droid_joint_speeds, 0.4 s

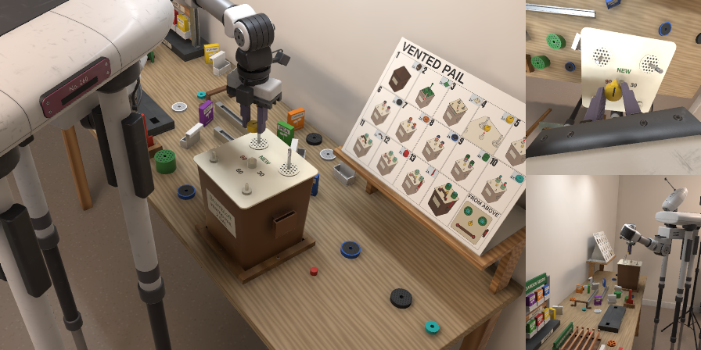R joints -22 109 70 136 63 90 66, 428 -240 333, 1 0 -100, -6 -100 0, 29. Torso joints 673. Base. Camera -512 -776 1117, 67 36 -65, 49 -87 1

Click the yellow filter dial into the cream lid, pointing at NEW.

[0.18, 0.01, 0.20, 0.13, 0.15, -0.18, -0.25, 1.00, 0.000, 0.000, 0.000, 0.000]
